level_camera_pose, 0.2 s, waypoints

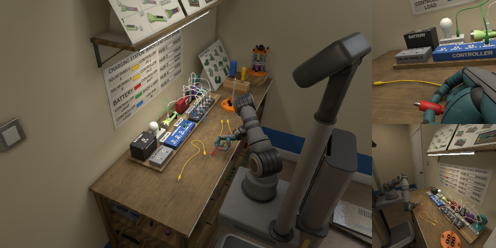R 177 943 1031, -44 55 -71, -85 0 52, 2, tips 14 27 91, 16 46 92, 6 38 52. Base. Camera 1002, 0 60 80, 100 0 0
R544736508456555429415500552002t500500500i500500500m500500500 B500500500

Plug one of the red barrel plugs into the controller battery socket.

R544735508456554428415500552001t502508496i502493496m500500501
